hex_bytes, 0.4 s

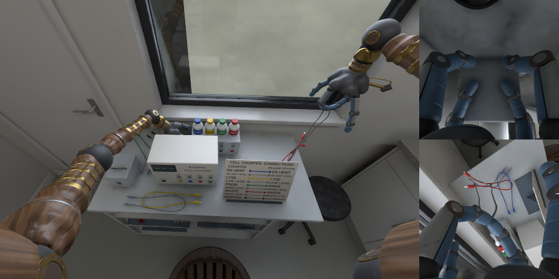R 507 466 553, 0 100 0, -98 0 -21, 0, tips 0 -7 163, 115 0 177, 0 9 163, -115 0 177. L -132 854 695, 67 74 -2, -50 48 72, 56, tips 0 45 179, 44 0 179, 12 -31 175, -32 13 175. Base. Head 0 50. Camera 1741, 0 77 64, 100 -1 0

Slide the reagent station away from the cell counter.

8068047FB800800800FFF8008008008008008008008008008008008006B96A898A80080080084F8008008008008008007A377B7F87757AC7F88027F17F9800800
